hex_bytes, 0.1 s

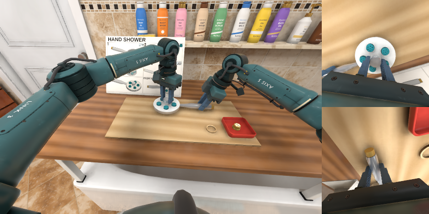R 183 325 433, -31 94 15, -10 12 -99, 25. L 26 300 448, 1 100 1, -76 0 65, 31. Base. Camera 354, 0 61 79, 100 0 0

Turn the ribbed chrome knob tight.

800800800800800800FFF800800800800800800FFF800800800
